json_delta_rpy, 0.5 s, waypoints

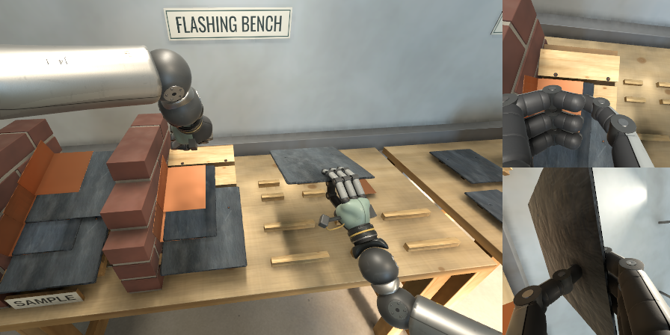R 595 -317 286, 91 9 41, -40 -9 91, 0, tips 0 -13 141, 23 4 146, 0 4 146, -23 4 146. L 742 21 340, 70 -5 -71, -6 -100 2, 0, tips 0 0 145, 23 -11 108, 0 -11 108, -23 -11 108. Base. Head -10 35. Camera 142 -18 666, 80 -14 -58, -18 -98 0

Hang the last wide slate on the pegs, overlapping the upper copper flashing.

{"right": {"position": {"x": 68.4, "y": 174.4, "z": 4.4}, "rotation": {"roll": 0.1, "pitch": -1.1, "yaw": 0.5}, "thumb": {"thumb_x": 0.0, "thumb_y": 13.2, "thumb_z": -4.1}, "index": {"index_x": 0.0, "index_y": -15.0, "index_z": -9.0}, "middle": {"middle_x": 0.0, "middle_y": -14.0, "middle_z": -8.0}, "ring": {"ring_x": 0.0, "ring_y": -9.9, "ring_z": -5.0}}, "left": {"position": {"x": -0.4, "y": 0.2, "z": 0.4}, "thumb": {"thumb_x": 0.0, "thumb_y": 0.1, "thumb_z": -0.1}, "index": {"index_x": 0.0, "index_y": 0.0, "index_z": 0.5}, "middle": {"middle_x": 0.0, "middle_y": 0.1, "middle_z": 0.1}, "ring": {"ring_x": 0.0, "ring_y": 0.0, "ring_z": 0.5}}, "base": {"forward": 0.1, "left": 0.0, "turn_left": 0.0}, "head": {"pan": 0.1, "tilt": 0.1}}
